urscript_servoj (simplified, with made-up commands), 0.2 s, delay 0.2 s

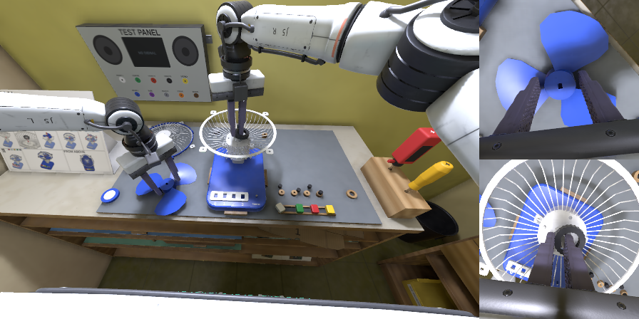R joints 107 -4 -106 51 -66 88 35, 541 28 171, -1 1 -100, 29 -96 -1, 14. L joints 110 51 -125 112 -85 68 -72, 419 252 41, 0 0 -100, -79 62 0, 59. Torso joints 354. Camera 147 3 490, 65 3 -76, 4 -100 0
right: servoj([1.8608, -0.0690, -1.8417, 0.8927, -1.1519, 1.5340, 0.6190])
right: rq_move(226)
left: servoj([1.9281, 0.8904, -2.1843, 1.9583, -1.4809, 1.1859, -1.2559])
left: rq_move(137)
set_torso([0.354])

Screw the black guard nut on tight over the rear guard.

right: servoj([1.9023, -0.0898, -1.9466, 0.8921, -1.0636, 1.4855, 1.4891])
right: rq_move(255)
left: servoj([1.9272, 0.8892, -2.1841, 1.9561, -1.4800, 1.1858, -1.2570])
